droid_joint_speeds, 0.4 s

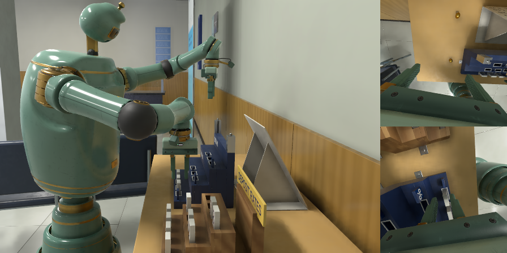R joints 87 32 -90 116 -137 107 -49, 410 -94 96, 0 1 -100, -98 -18 0, 30. L joints 115 61 -83 98 155 -141 94, 477 353 322, 0 0 -100, 0 -100 0, 110. Torso joints 282. Base. Camera 580 -1152 441, -13 98 -17, 99 13 1

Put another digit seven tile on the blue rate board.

[0.19, 0.52, 0.06, -0.08, 0.23, -0.02, -0.60, 0.73, 0.00, 0.00, 0.00, 0.00, 0.00, 0.00, 0.00, 0.00, -0.001, 0.000, 0.000, 0.000]
